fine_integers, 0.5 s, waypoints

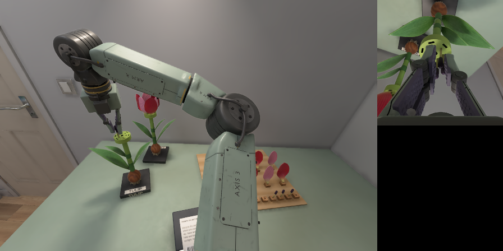R 579 363 334, 22 13 -97, -57 82 -2, 12. Base. Head 14 31. Camera 243 22 591, 83 21 -52, 24 -97 0
57872,36251,33438,-8701,27499,875,1169,0,0,0,2438,5487

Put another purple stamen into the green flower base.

57433,35806,35843,-8645,27519,850,1414,-9,-4,1,2416,5493
